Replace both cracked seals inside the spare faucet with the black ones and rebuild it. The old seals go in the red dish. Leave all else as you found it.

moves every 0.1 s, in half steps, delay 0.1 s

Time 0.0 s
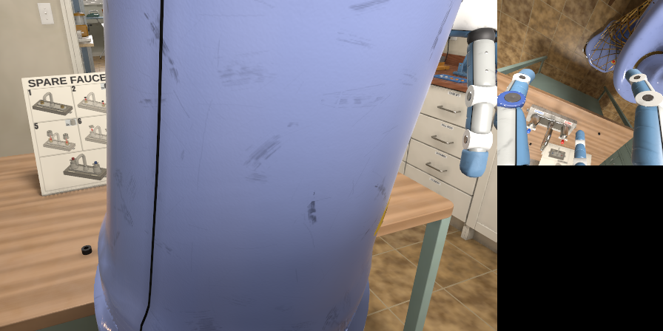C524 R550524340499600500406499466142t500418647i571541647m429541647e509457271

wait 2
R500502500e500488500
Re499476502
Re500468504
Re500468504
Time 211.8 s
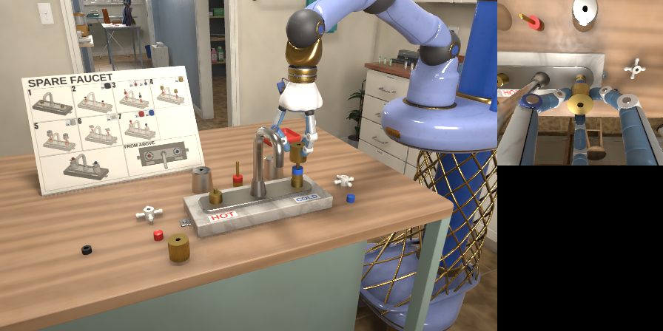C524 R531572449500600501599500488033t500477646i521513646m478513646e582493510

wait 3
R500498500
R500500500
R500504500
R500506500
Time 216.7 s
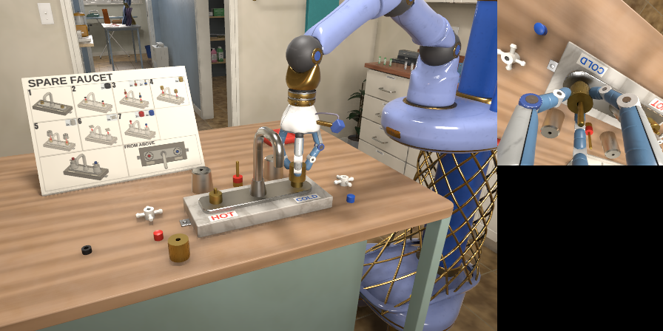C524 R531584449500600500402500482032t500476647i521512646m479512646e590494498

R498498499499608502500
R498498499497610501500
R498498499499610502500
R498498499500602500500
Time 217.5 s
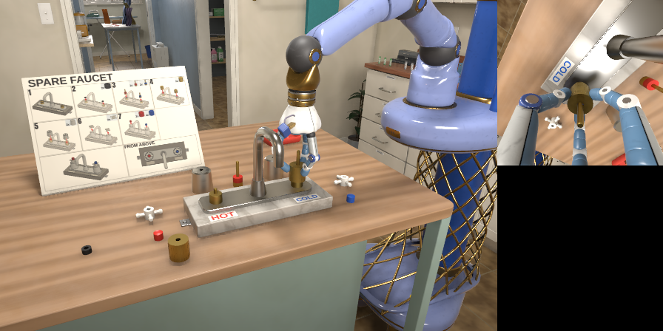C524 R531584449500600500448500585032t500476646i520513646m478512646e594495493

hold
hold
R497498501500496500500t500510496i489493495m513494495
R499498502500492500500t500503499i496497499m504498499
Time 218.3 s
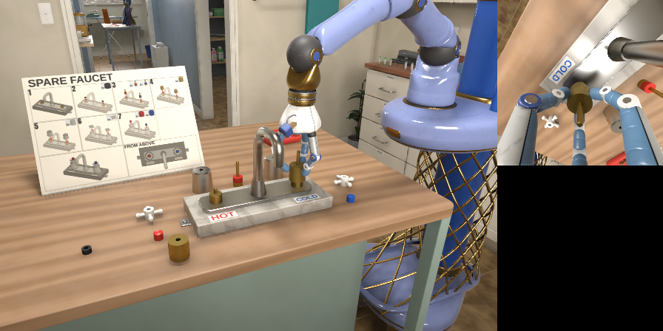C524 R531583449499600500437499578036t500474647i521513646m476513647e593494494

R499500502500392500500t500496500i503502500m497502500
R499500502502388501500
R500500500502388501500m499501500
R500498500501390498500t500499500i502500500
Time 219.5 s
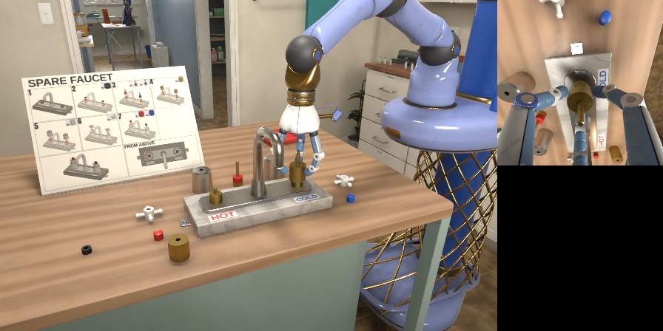C524 R531584449500600500498500400044t500470647i526515646m474515647e585494504

R502498501501390498500
R502498501502390501500
R500500500502388501500
R500500500500388500500
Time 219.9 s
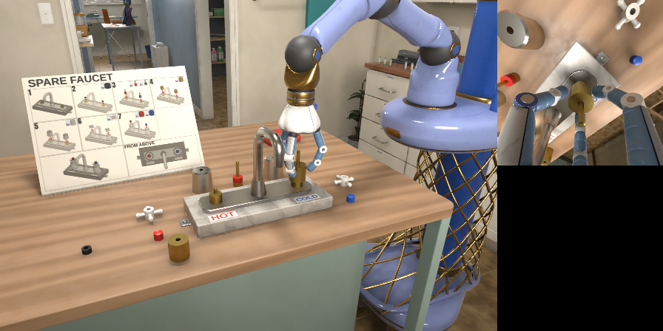C524 R531583449500600500572500431044t500470647i526515646m474516647e582496507

R499500502500390500500
R500500500500390500500
R500500500502390501500
R500500500502396501500
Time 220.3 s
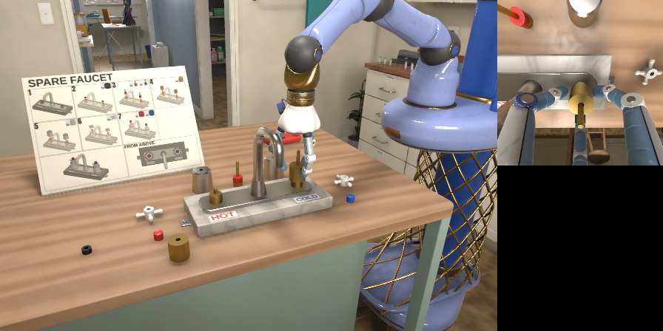C524 R531584449500600500600500506044t500470647i526515646m474516647e579498510

R499500502500434500500
hold
R500498500500496500500
R500498500500500500500
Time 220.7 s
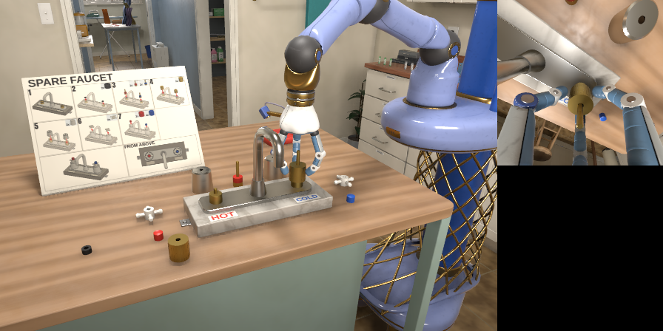C524 R531584449500600500590500544044t500470647i526515646m474516647e578498511

hold
R500500500t500503500i498499500m502498500
R503500499500502500500t500506500i496498500m504497500
R503500499500504500500m504497500
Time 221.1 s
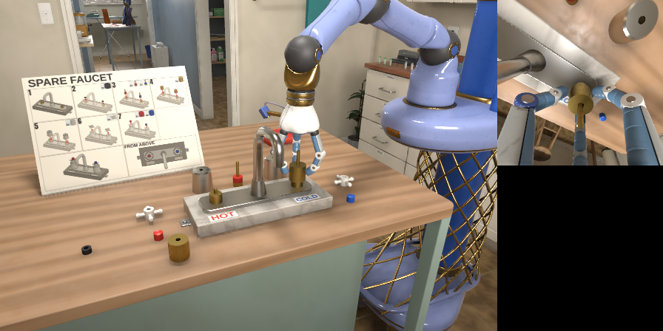C524 R531584449500600500590500544040t500473647i525514646m475514647e578498511

R503500499499506502500t500506500i496498500m505498500
Rt500501500i496498500m502499500
R503500499498504499500t500503499i497498499m504498499
R501500498498512499500t500508496i491495496m510494495
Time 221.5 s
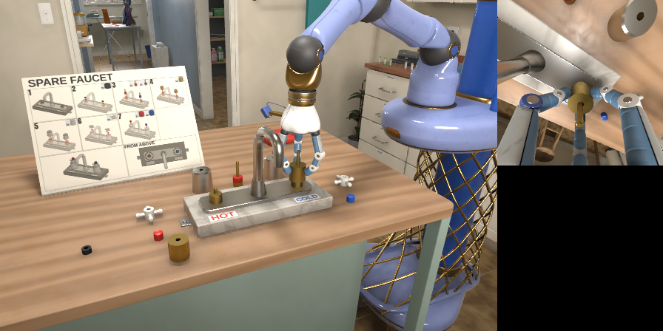C524 R531584449500600500591500541036t500475647i523513647m477513647e579497511

R500500500500550500500t500514494i485492493m515491493
R500500500500588500500t500512495m513492494
R501498498500608500500t500512495i485493493m513491493
R503498499498612499500t500513495i483493493m514490493
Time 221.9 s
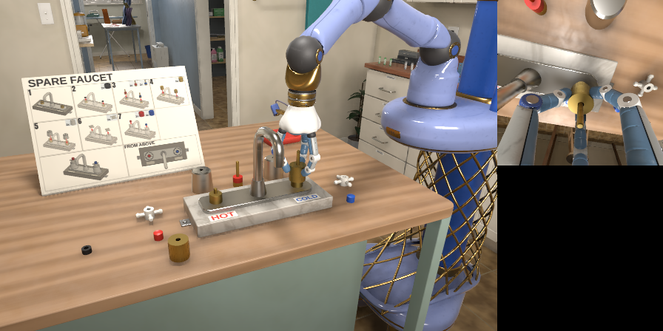C524 R531584449500600500599500487033t500477646i523511646m479513646e580496509

R503498499498612499500
R501498498500612500500
R501498498500612500500
R501498498498612499500
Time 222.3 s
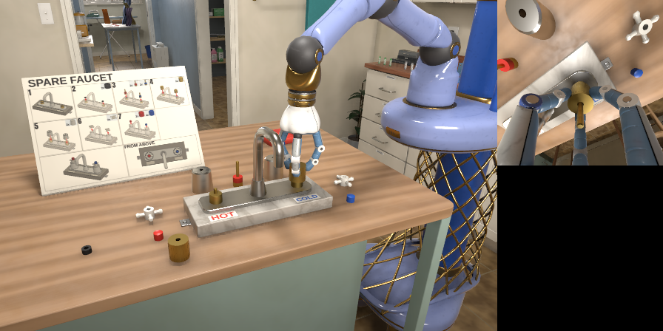C524 R531584449500600501557501418032t500476646i522511646m479512646e583495506

R501498498498612499500
R502496496500612500500
R502496496500612500500
R502498496499612502500
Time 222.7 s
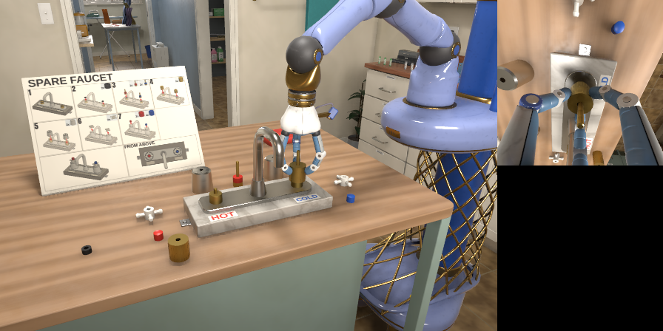C524 R531584449500600501478501402032t500476647i522511646m479512646e586494502

R499498497497612501500
R499496497497612501500
R499496497498612499500
R501496498500612500500
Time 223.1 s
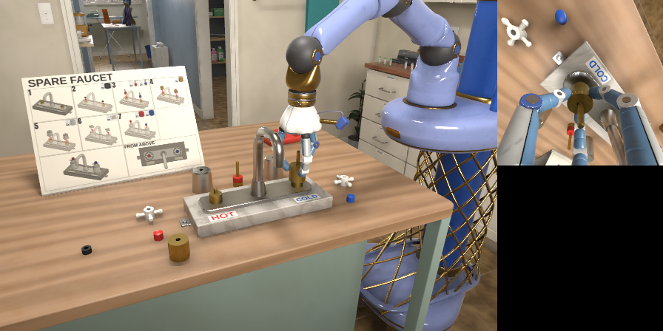C524 R531584449501600500413501451032t500476647i521511646m478512646e589494499

R501496498499612502500
R499496497499612502500
R499496497497612501500
R501498498498612499500
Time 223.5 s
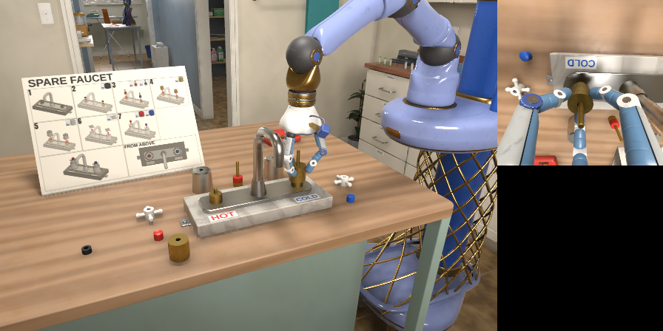C524 R531584449501600500405501531032t500477646i521512646m478512646e592494496

R501496498500612500500
R501496498500604500500
R501496498499566502500i484493492m515489492
R500496500499524502500
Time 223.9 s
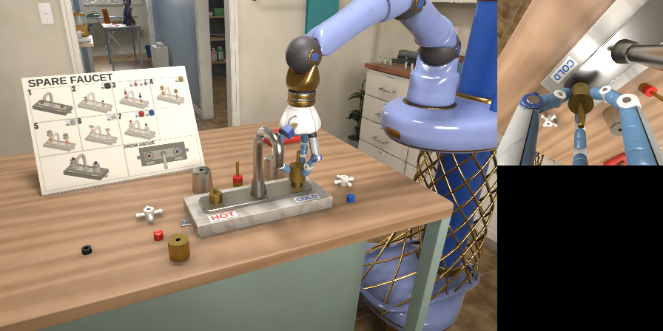C524 R531584449501600500447501585032t500478646i522513646m478513646e594495493

R500496500
R500496500500500500500
Rt500508497i489495495m510492495
Rt500506497i491495496m508493496
R500496500500496500500t500502499i497498499m503498499
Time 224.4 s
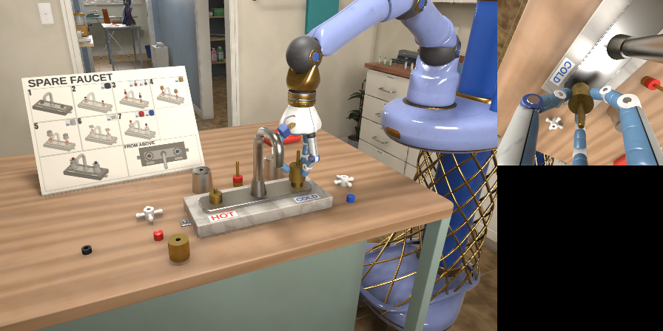C524 R531584449500600500448500586033t500478646i521513646m478513646e594495493

R500496500500492500500t500499500i501500500m500501500
R500498500500490500500t500499500i501501500m499501500
R502498501500484500500t500498500i501501500m499501500
R502500501500448500500t500498500i502501500m499501500
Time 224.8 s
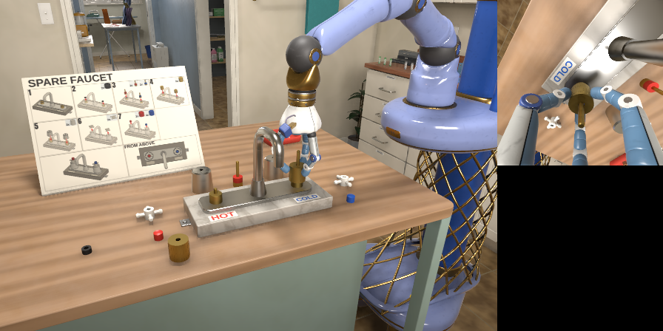C524 R531584449501600500443501582037t500476647i523514647m476514647e594495494

R500500500500410500500t500495500i504502500m497502500
R499500502502392501500t500495500i503501500
R499500502502390501500m499501500
R500500500500390500500
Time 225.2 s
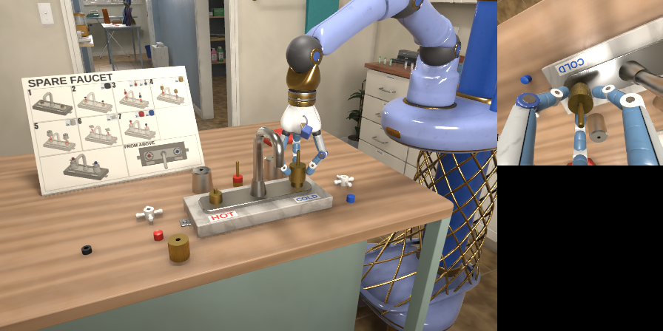C524 R531584449500600500405500531044t500471647i526516647m473516647e591494496

R500498500500388500500
R500498500500388500500
R500500500503390499500
R499500502503390499500
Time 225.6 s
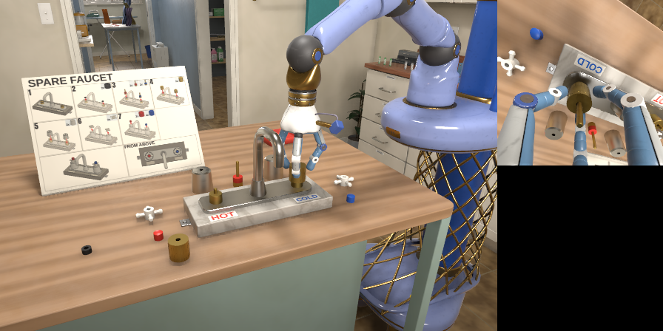C524 R531583449500600500413500451045t500470647i526516647m474516647e588494500

R500500500500388500500
R501500503500388500500
R502500501502388501500
R500500500502390501500
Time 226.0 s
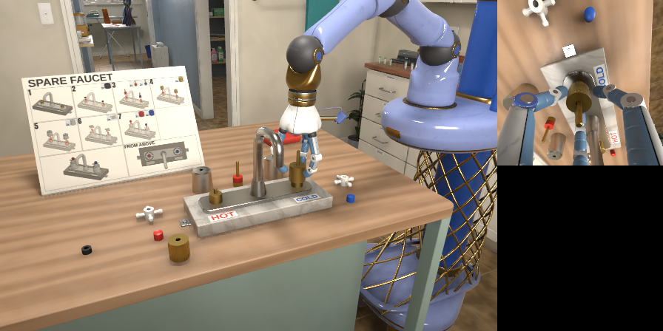C524 R531584449500600500477500403045t500470647i526516647m474516647e586494503

R500500500500390500500
R500500500501388498500
R500500500502388501500
R500498500502388501500
